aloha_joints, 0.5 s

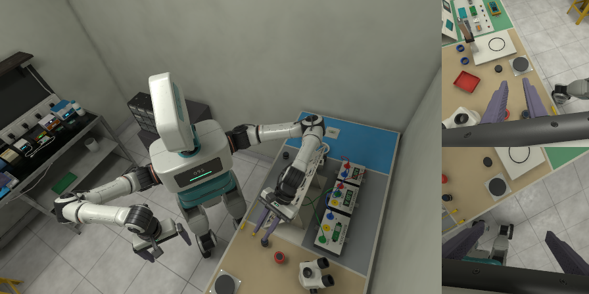R joints 141 41 -111 101 -51 98 -125, 394 -198 378, 0 0 -100, 0 -100 0, 128. L joints 114 58 -96 109 -58 65 -16, 457 124 323, 17 -59 -79, -91 -39 10, 31. Torso joints 354. Base. Camera 790 7 1229, -66 11 -74, 36 92 -18
[1.997, 1.020, -1.679, 1.899, -1.005, 1.133, -0.274, 0.24, 2.457, 0.716, -1.942, 1.755, -0.896, 1.704, -2.183, 1.00, 0.354, 0.000, 0.000, 0.000]

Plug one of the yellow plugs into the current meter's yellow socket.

[1.997, 1.025, -1.678, 1.900, -1.005, 1.135, -0.276, 0.24, 2.455, 0.713, -1.941, 1.753, -0.896, 1.703, -2.182, 1.00, 0.354, 0.000, 0.000, 0.241]
